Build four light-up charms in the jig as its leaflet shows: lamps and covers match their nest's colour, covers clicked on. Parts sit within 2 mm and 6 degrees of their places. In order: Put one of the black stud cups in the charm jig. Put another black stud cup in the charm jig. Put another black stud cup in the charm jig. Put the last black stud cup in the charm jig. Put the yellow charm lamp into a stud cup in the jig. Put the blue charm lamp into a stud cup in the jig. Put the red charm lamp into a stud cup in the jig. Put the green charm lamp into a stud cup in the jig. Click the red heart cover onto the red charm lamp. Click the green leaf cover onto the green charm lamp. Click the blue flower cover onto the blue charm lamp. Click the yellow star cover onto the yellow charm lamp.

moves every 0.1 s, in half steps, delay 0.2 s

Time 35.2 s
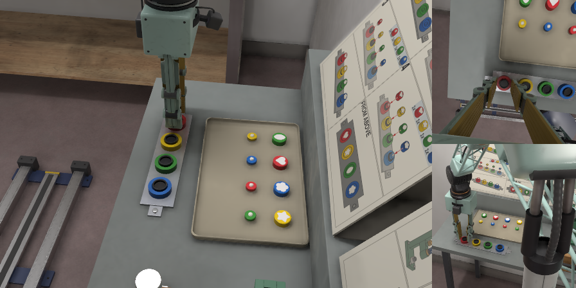C544 R487642426500600500491500400038e426474371

R562484483
R582490476
R598498474
R605502473
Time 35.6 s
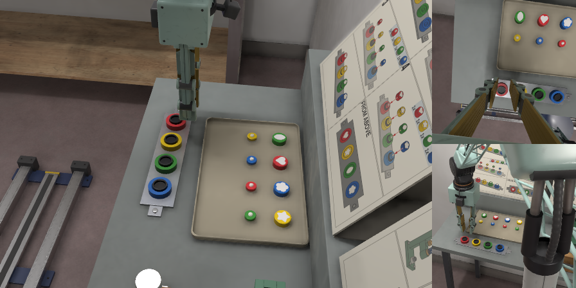C544 R497637424500600499491499400032e428473368

R598508474
R585512477
R563516483
R546522489
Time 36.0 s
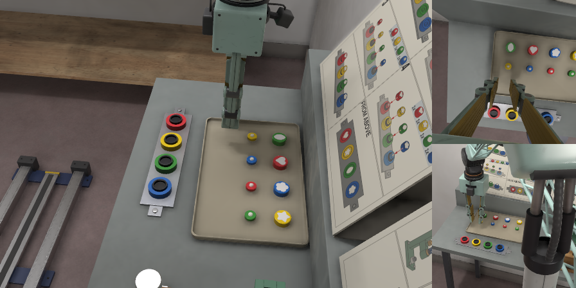C544 R517637419498600499491499400032e439483363

R526524494
R514522497
hold
hold
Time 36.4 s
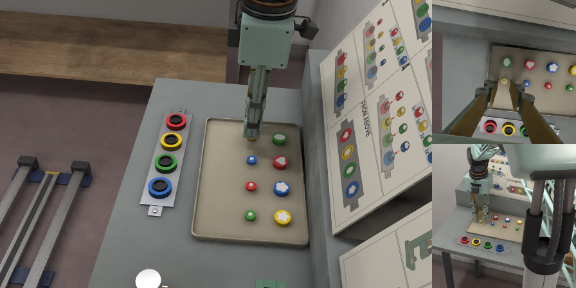C544 R526641417498600499491499400032e446491362

R500498500
hold
hold
hold
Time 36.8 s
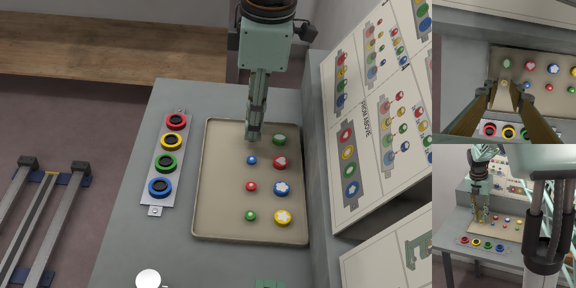C544 R526642417500600500491500400032e446491362

R500508500
R498518499
R498518499
R500512500
hold
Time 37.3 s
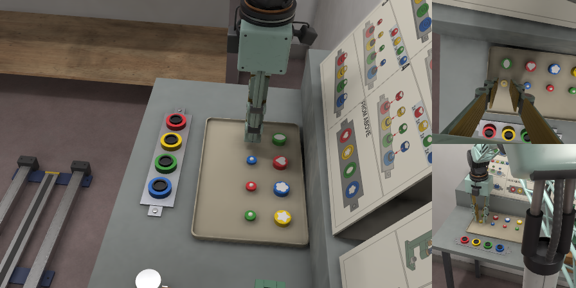C544 R526644416500600500491500400032e446492362

hold
R500500500500500500468
hold
hold
hold
